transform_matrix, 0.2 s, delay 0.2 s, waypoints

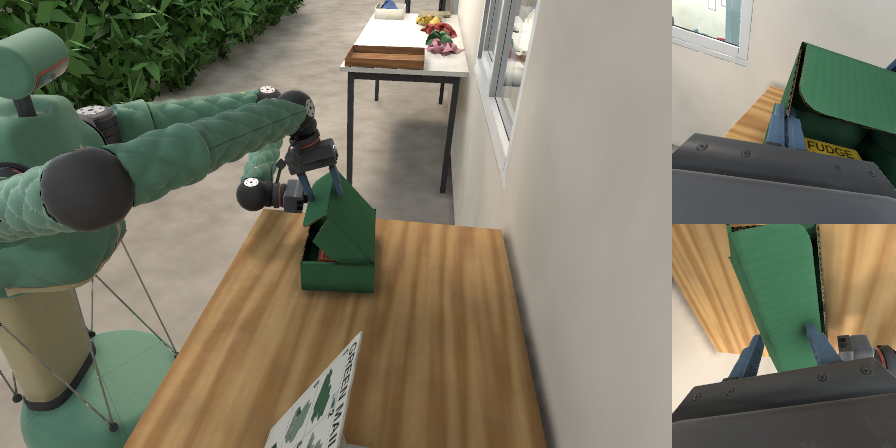R 783 -76 196, 31 -1 -95, -95 5 -31, 60. L 789 39 122, 100 3 -1, 3 -100 4, 2. Base. Camera 865 -1100 753, -5 85 -53, 100 5 0
right matrix: -0.048 -0.950 0.308 0.783 -0.999 0.046 -0.014 -0.076 -0.001 -0.308 -0.951 0.196; gripper: 0.060
left matrix: 0.013 0.027 1.000 0.789 0.045 -0.999 0.027 0.039 0.999 0.045 -0.014 0.122; gripper: 0.002
base: 0.000 0.000 0.000

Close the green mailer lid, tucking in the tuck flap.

right matrix: -0.046 -0.821 0.569 0.820 -0.999 0.042 -0.019 -0.078 -0.008 -0.570 -0.822 0.183
left matrix: 0.022 0.031 0.999 0.789 0.050 -0.998 0.030 0.039 0.999 0.049 -0.023 0.122; gripper: 0.000
